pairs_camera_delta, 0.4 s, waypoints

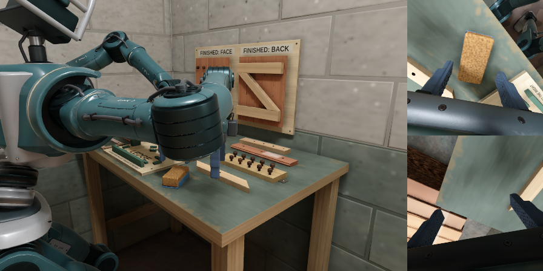R 37 72 685, 1 97 25, 18 -25 95, 110. L -89 70 840, 1 96 27, -96 -6 28, 71. Base. Camera 361, -1 -97 -26

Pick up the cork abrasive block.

R: position x=+0 y=+0 z=+0 | L: position x=+3 y=+48 z=+11 rotation rx=+0.0 ry=-0.4 rz=-0.1
